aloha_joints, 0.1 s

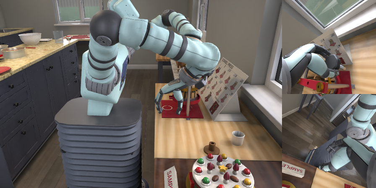R joints -6 139 6 106 -72 124 -16, 319 -379 298, 0 0 -100, -97 25 0, 44, tips 13 11 105, 20 67 106, 6 68 106. L joints 130 41 -99 99 -126 106 -97, 522 47 297, 0 -1 -100, -82 -57 0, 43, tips 13 -11 104, 20 -67 105, 5 -67 105. Torso joints 203. Base. Camera 281 -1034 629, -8 92 -39, 100 7 -2
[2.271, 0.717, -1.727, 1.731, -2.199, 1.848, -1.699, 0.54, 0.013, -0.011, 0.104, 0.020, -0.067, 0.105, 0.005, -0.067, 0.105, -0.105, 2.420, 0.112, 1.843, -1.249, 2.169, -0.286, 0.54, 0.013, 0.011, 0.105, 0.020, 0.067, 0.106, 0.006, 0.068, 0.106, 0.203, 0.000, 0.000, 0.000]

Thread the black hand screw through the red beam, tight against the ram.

[2.344, 0.816, -1.794, 1.784, -2.162, 1.995, -1.634, 0.36, 0.014, -0.028, 0.102, 0.019, -0.058, 0.104, 0.005, -0.058, 0.103, -0.103, 2.419, 0.111, 1.843, -1.250, 2.169, -0.286, 0.54, 0.013, 0.011, 0.105, 0.020, 0.067, 0.106, 0.006, 0.068, 0.106, 0.204, 0.000, 0.000, 0.000]
